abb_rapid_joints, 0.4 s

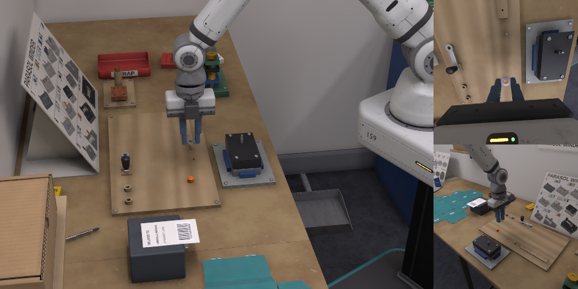R joints 35 41 103 0 36 -96, 501 -310 101, 0 0 -100, -88 48 0, 20. Torso joints 525. Base. Camera 1316 889 1020, -50 -67 -54, -80 60 0
MoveAbsJ [35.1,41.0,103.0,0.1,36.0,-96.4], vmax, fine, tool0;
g_MoveTo 20.4;
Set_torso [524.6];
Set_base [0.0,0.0,0.0];

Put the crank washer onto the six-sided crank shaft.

MoveAbsJ [40.3,32.8,118.4,-0.2,29.1,-101.3], vmax, fine, tool0;
g_MoveTo 16.5;
Set_base [-0.2,0.0,0.0];
